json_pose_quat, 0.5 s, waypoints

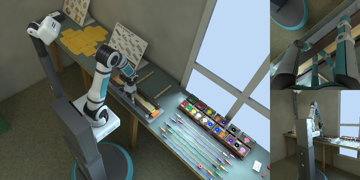R 421 100 101, -1 13 -99, 100 -2 -1, 24, tips 0 -22 146, 98 -32 141, 13 14 146, -10 15 144, -100 -32 140. Base. Camera -273 -657 1446, 44 44 -78, 73 -68 3
{"arm": {"position": [0.421, 0.100, 0.101], "rotation": [0.048, -0.712, -0.699, -0.042], "gripper": 0.024, "thumb": [0.000, -0.022, 0.146], "index": [0.098, -0.032, 0.141], "middle": [0.013, 0.014, 0.146], "ring": [-0.010, 0.015, 0.144], "little": [-0.100, -0.032, 0.140]}, "base": [0.000, 0.000, 0.000]}

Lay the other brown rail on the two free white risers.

{"arm": {"position": [0.420, 0.098, 0.091], "rotation": [0.052, -0.712, -0.699, -0.046], "gripper": 0.009, "thumb": [0.001, 0.012, 0.122], "index": [0.100, -0.033, 0.140], "middle": [0.013, -0.012, 0.132], "ring": [-0.019, -0.008, 0.136]}}
